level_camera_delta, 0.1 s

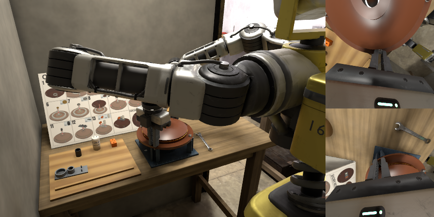R 44 452 887, 0 100 0, 75 0 -66, 9. L -35 453 697, 0 100 0, 75 0 -66, 9. Base. Camera 542, 0 42 91, 100 1 0

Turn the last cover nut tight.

R500500500500511500504 L500500501500511500504 B500500500
